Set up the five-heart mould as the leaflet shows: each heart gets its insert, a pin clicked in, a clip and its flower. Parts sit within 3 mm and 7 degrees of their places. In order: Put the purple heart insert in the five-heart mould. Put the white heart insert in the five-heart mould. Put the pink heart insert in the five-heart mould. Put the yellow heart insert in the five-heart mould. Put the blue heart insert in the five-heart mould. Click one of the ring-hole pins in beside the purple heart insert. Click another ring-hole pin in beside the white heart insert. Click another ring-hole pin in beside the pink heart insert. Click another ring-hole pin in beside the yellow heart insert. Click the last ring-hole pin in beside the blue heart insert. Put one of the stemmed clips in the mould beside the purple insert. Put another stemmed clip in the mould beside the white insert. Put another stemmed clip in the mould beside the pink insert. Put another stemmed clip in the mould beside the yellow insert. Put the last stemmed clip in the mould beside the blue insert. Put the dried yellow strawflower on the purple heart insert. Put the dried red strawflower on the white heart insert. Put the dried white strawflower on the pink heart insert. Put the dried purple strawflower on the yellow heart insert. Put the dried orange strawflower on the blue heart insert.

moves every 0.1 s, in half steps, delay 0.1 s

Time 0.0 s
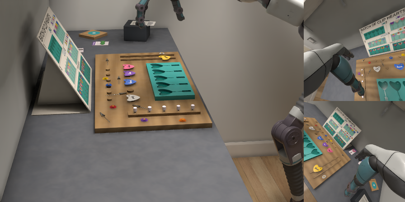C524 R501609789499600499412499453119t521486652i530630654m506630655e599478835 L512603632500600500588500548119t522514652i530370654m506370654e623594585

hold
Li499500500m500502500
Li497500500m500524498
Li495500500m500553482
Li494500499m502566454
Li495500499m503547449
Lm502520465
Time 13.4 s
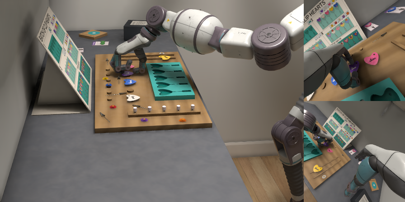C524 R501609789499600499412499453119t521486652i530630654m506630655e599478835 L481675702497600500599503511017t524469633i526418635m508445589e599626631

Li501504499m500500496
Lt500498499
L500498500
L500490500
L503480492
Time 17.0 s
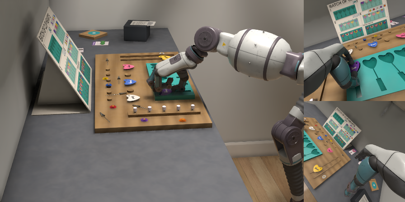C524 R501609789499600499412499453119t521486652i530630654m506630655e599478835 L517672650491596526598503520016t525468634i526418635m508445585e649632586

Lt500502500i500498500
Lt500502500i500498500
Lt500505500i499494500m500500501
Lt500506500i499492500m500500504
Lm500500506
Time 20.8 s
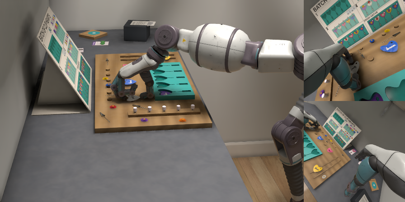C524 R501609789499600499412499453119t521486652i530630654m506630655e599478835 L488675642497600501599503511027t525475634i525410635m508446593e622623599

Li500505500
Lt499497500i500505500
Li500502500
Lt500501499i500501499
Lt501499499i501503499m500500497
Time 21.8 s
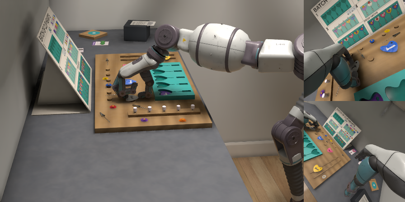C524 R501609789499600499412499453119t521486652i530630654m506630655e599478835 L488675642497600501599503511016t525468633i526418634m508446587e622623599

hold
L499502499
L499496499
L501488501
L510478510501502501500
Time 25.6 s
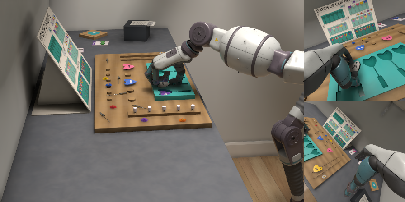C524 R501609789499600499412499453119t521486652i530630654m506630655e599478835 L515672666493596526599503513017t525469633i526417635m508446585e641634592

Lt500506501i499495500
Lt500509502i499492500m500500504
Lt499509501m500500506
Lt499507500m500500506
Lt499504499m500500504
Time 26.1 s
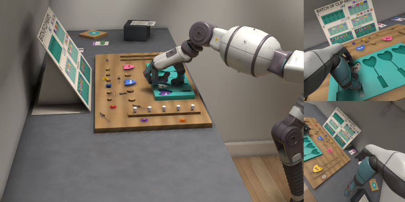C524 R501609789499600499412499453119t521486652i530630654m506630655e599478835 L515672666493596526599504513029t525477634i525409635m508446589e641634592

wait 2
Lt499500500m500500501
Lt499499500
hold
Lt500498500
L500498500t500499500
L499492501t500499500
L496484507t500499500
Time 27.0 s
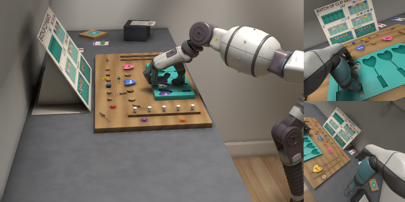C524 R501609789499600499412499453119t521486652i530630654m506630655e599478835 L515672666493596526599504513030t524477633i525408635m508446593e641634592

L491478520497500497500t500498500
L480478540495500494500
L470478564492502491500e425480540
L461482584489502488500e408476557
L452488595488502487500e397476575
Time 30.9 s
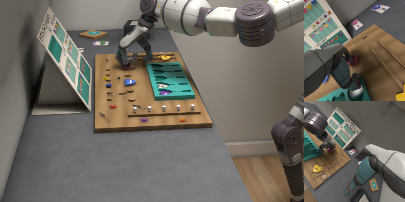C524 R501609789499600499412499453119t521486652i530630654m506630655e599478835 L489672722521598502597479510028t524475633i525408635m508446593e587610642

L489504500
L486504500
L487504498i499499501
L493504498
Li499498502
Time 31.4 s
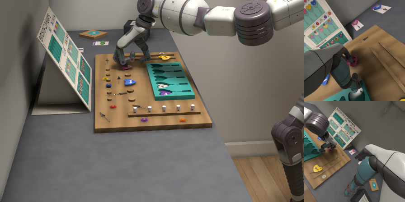C524 R501609789499600499412499453119t521486652i530630654m506630655e599478835 L486673721520598502597479510027t524475633i525409634m508446593e586610644

hold
Li499497502
hold
L499504499t500501500i499496501
L499500499e497488500
L496494498500498503500e495476494
L484490498498498516500e496472484
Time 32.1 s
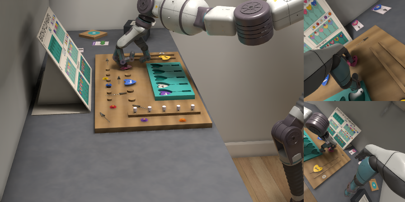C524 R501609789499600499412499453119t521486652i530630654m506630655e599478835 L486672721520598502597480511030t524476633i524406636m508446593e586607643

L475490499496500528500i500501499e501484480
L473490498496500531500i500502499
L479494498496500525500
L487500498500500514500
L496504501
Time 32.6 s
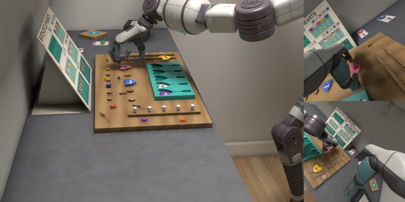C524 R501609789499600499412499453119t521486652i530630654m506630655e599478835 L479670721498600499599502511030t524476633i524407635m508446593e586606640

hold
hold
L500502500
L500508500
L499514501499500501500
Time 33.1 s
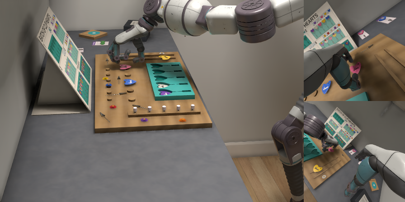C524 R501609789499600499412499453119t521486652i530630654m506630655e599478835 L479671721497600500599503511029t524476633i524407635m508446593e587607640

L499516501
L497518500
L499516499
L500510500
L501504499
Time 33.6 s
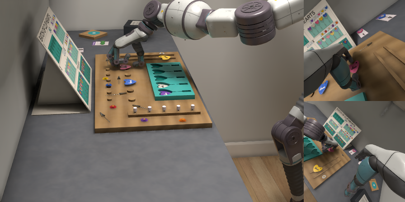C524 R501609789499600499412499453119t521486652i530630654m506630655e599478835 L478675721497600499599504511029t524476633i524407635m508446593e587609641

hold
L500502500
Lt500498500i500502500
Lt501495500i501505500
hold
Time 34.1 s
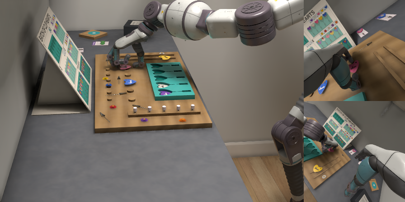C524 R501609789499600499412499453119t521486652i530630654m506630655e599478835 L478675721497600499599504511028t524475633i524408635m508446593e587609641

Lt500496500i500505500
Lt500497500i501505500
Li501505500
Lt500498500i501505500
Lt500501500i500501500
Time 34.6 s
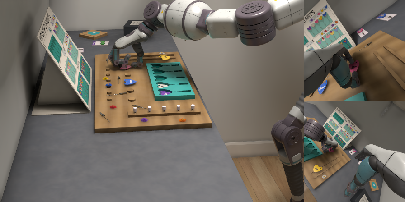C524 R501609789499600499412499453119t521486652i530630654m506630655e599478835 L478675721496600499599504511019t524470633i526416635m508446593e587609641

Lt500499499i500502499m500500498
Lt500498499m500500496
Lt500496499i500503499
Lm500500496
Li500504499m500500496
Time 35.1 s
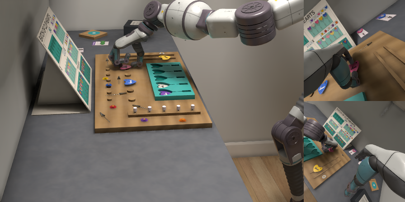C524 R501609789499600499412499453119t521486652i530630654m506630655e599478835 L478675721496600499599504511017t524469632i526417635m508446589e587609641

hold
Lm500500497
L499502499
L499496499
L503486497e499488490
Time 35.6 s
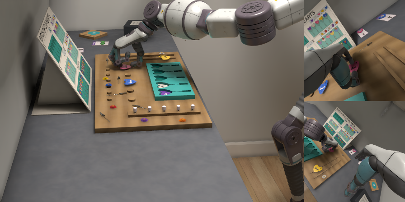C524 R501609789499600499412499453119t521486652i530630654m506630655e599478835 L478675721497600499599503511016t524468633i526418635m508446584e587609641

L512476489503500500500e504484475
L522470477506500500500
L538466456510500502500
L556472436513498502500t500498499i501504499e547504404
L569482421517498500500e564510390
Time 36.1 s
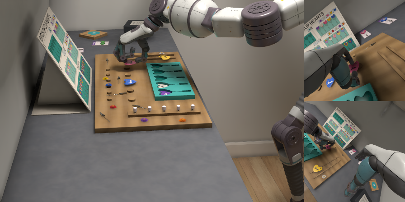C524 R501609790500600499412499453119t521486652i530630654m506630655e599478835 L485668714495600504599504512015t524468633i526418635m508446584e590607631

L576494414520498501500e580518386
L579502412520496501500e589522388
L579504415518496499500e593522398
L569508424517498500500e587518415
L557516438514498500500
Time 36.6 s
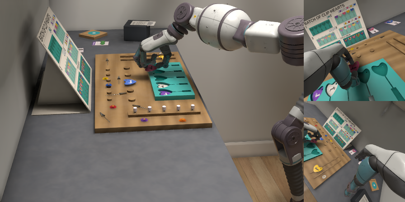C524 R501609789499600499412499453119t521486652i530630654m506630655e599478835 L507667690492597522599505516015t524467633i526418635m508446584e617613597

L539518457510500499500
L522514474
L510508488501500499500
hold
L500502500
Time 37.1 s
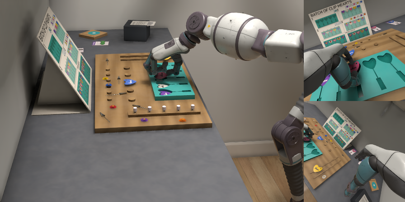C524 R501609789499600499412499453119t521486652i530630654m506630655e599478835 L513669684492596526599504516015t524467633i526418635m508446584e626615591

hold
L500502500500498500500
L499506501500486500500
L498510504501478499500
L498512504500484500500
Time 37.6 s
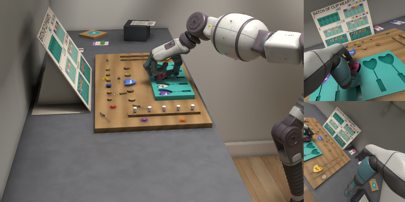C524 R501609789499600499412499453119t521486652i530630654m506630655e599478835 L513671684490596526597503525015t524467633i526418635m508446584e625618593

L499508501
L500506500
hold
hold
hold
Lt500499500i500502500
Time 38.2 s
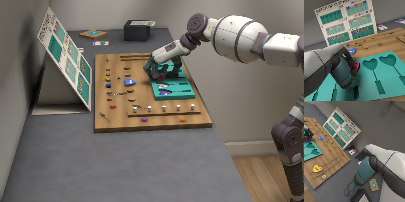C524 R501609789499600499412499453119t521486652i530630654m506630655e599478835 L513672684489596525596504527015t524467633i526418635m508446584e625619594

Lt501500500i500501500
Lt500501500i500499500
L500500500
Lt500502500i500498500
Lt500502500i500498500
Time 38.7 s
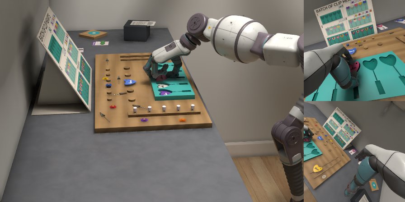C524 R501609789499600499412499453119t521486652i530630654m506630655e599478835 L513672684489596525596504527016t524468633i526417635m508446584e625619594

Lt500507502i499494500
Lt500508500i499492500m500500504
Lt500509500m500500506
Lt500507500i499497500m500500507
Lt499504500
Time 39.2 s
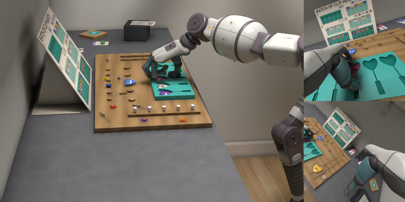C524 R501609789499600499412499453119t521486652i530630654m506630655e599478835 L513672684489596525596504527030t524478633i525409635m508446590e625619594

hold
Lm500500501
Lt499500500
Lt500499500
hold
Lt500498500
L500498500t500499501i500499500e499492499
L500492500t500499501
L500484508t500499501
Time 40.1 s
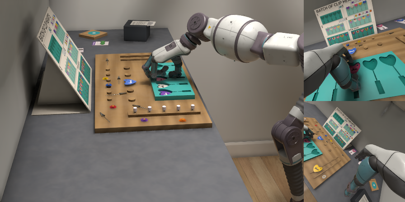C524 R501609789499600499412499453119t521486652i530630654m506630655e599478835 L513671684489596525596504527030t524478634i525408635m508446592e625618593

L504480524499500496500t500498500
L508476550496498493500
L513474578493496490500t500499499e442488546
L517480602490498487500e425486566
L519490619488498484500e417490587
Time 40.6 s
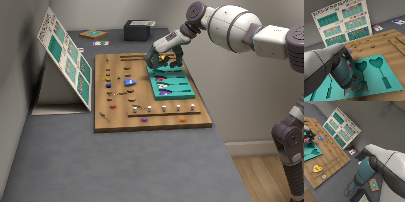C524 R501609789499600500412499453119t521486652i530630654m506630655e599478835 L516665700496598522596498529028t524476633i525408635m508446592e613616603

L520498626488496484500e416496601
L520498626489496483500e422496610
L523500627489496483500e427496615
L522498625489496483500e434494623
L522502617491498484500e446496617
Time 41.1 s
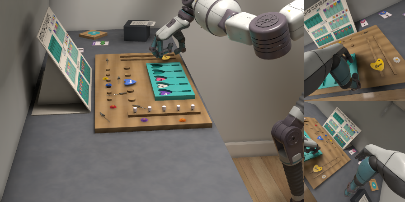C524 R501609789500600500412499453119t521486652i530630654m506630655e599478835 L521665731509599513593487533028t524476633i525408635m508446592e596615626

L517502602490498487500e459496605
L513504575493498490500e472498581
L509502547496498493500
L504502524
hold
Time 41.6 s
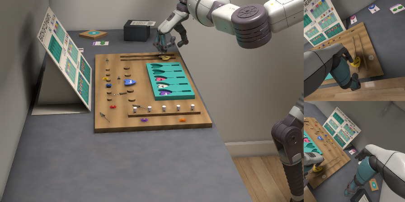C524 R501609790499600499412499453119t521486652i530630654m506630655e599478835 L525666752519598507591479536028t524476633i525408635m508446592e586615652

hold
hold
hold
L501510501
L501520501500502500500
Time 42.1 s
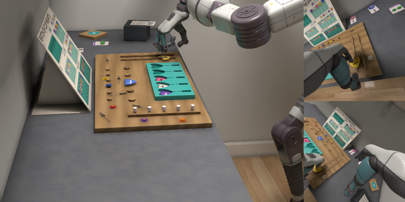C524 R501609789499600499412499453119t521486652i530630654m506630655e599478835 L525666753519598508591480536028t524476633i525408635m508446592e586615652

L500524500
L500524500
L500520500
L500512500
L499506501
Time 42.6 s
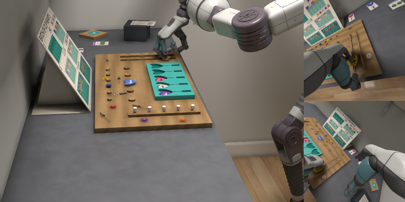C524 R501609789499600499412499453119t521486652i530630654m506630655e599478835 L526672753519598507591479535028t524476633i525408635m508446592e587618652

hold
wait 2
L501502501
L504502504
L507502507
L508502512
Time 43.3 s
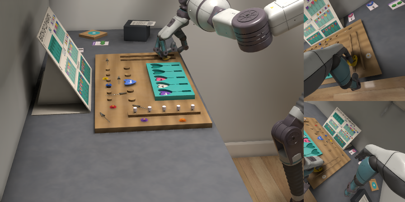C524 R501609789499600499412499453119t521486652i530630654m506630655e599478835 L526672753519598507591480536028t524476633i525408635m508446592e587618653

L511502517
L514500520
L514500517
L511500514
L508500512
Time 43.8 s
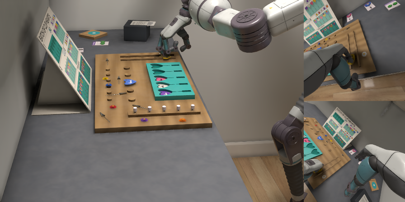C524 R501609789499600499412499453119t521486652i530630654m506630655e599478835 L529673757519598507591480535028t524476633i525408635m508446592e587619656

L505502509
hold
hold
L500500500
hold
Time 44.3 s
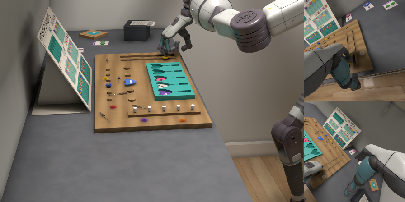C524 R501609789499600499412499453119t521486652i530630654m506630655e599478835 L530673759519598507591480535028t524476633i525408635m508446592e587620657

hold
hold
L500494500t500501500
L500488500
L493482498498498507500
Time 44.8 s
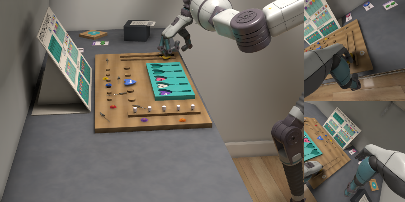C524 R501609789499600499412499453119t521486652i530630654m506630655e599478835 L530672759519598507591480535029t524476633i525408635m508446592e587619657

L487480495494496514500
L479488492489492524500
L473500492488490531500
L478504494489492527500
L486502497492494518500e500504511
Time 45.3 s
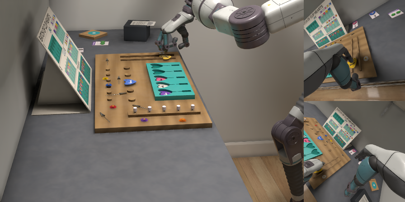C524 R501609789499600499412499453119t521486652i530630654m506630655e599478835 L524669757500600500591500542029t524477633i525408635m508446592e585616659

L493502498e503508509
hold
hold
L500500500
Lt500499500
L503494497502502493500
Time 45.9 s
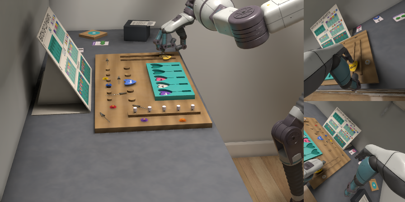C524 R501609789499600499412499453119t521486652i530630654m506630655e599478835 L523670757495600498590506543029t524476633i525408635m508446592e585617659

L506490492505504485500
L507486487511508476500
L512484486514510468500
L510488488511508473500e501492477
L504496493506506483500m500500501e495482483
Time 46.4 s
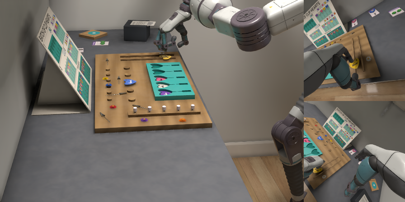C524 R501609789499600499412499453119t521486652i530630654m506630655e599478835 L526666754516599506591483537028t524476633i525408635m508446592e586617654

L502500496503502492500e496486490
hold
hold
L500500500
hold
L500508500
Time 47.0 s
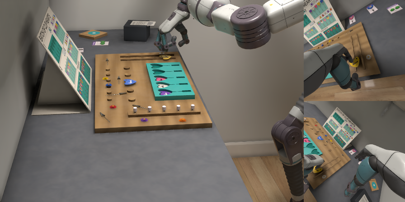C524 R501609789499600499412499453119t521486652i530630654m506630655e599478835 L526666754519598507591479536028t524476633i525408635m508446593e586616653

L500518500
L500524500
L500524500
L500520500
L500512500
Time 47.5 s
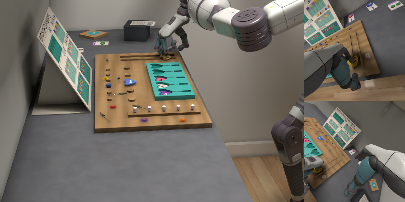C524 R501609789499600499412499453119t521486652i530630654m506630655e599478835 L526671754520598507591479536028t524476633i525408635m508446593e587618654

L500506500
hold
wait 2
L503502503
L507502510
L509502516
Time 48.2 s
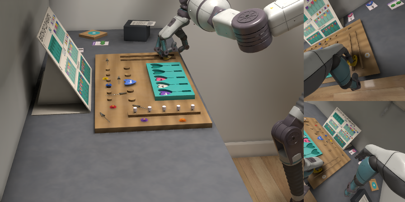C524 R501609789499600499412499453119t521486652i530630654m506630655e599478835 L527672754519598507591479536028t524476633i525408635m508446593e587619654

L511500517
L511500517
L511500514
L507500510
L503500506
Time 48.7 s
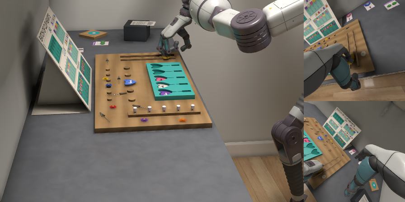C524 R501609789499600499412499453119t521486652i530630654m506630655e599478835 L530673759519598507591479536028t524476633i525408635m508446593e587620657

hold
hold
hold
L500496500t500501500
L499490499
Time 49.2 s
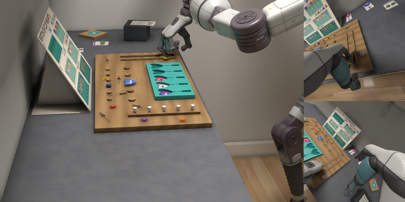C524 R501609789499600499412499453119t521486652i530630654m506630655e599478835 L530673759519598507591479536028t524476633i525408635m508446593e587620657

L494482497498498507500
L487480495494494514500
L478488494491492522500
L471500492488490528500
L475504494489490524500e493486510
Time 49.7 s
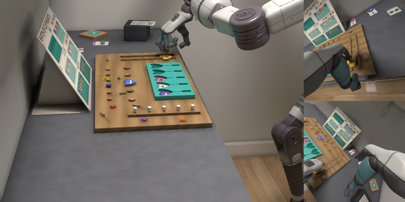C524 R501609789499600499412499453119t521486652i530630654m506630655e599478835 L525669758507600503591493541029t524477633i525408635m508446593e585617658

L485504495494494514500
L493502498497498506500
hold
hold
hold
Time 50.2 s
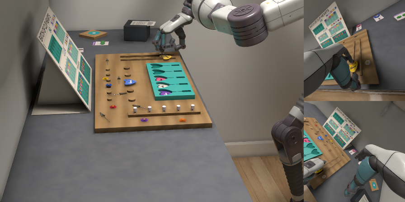C524 R501609789499600499412499453119t521486652i530630654m506630655e599478835 L522670757497600499590503544029t524477633i525408635m508446593e585616660

L496500490497500506500e504506493
L491498481495500510500e507512487
L491498479495500510500e510516488
L491498481497498508500e509516489
L495500489e506510495
